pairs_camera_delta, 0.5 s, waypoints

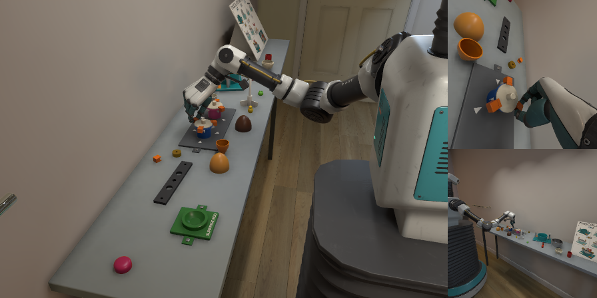R -96 -103 1159, -24 68 69, -69 38 -61, 3, tips 16 35 124, 16 60 125, 7 45 63, -10 43 55, -22 42 51. Base. Camera 1403, 0 -84 -55

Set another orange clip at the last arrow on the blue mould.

position x=+4 y=+3 z=-4 rotation rx=-0.1 ry=+0.0 rz=-0.1 grip=-3 thumb thumb_x=+2 thumb_y=+15 thumb_z=-5 index index_x=+2 index_y=-13 index_z=-5 middle middle_x=+0 middle_y=+0 middle_z=+0 ring ring_x=+0 ring_y=-1 ring_z=+0 little little_x=+1 little_y=+0 little_z=+0 | base forward=+0 left=+0 turn_left=+0.0
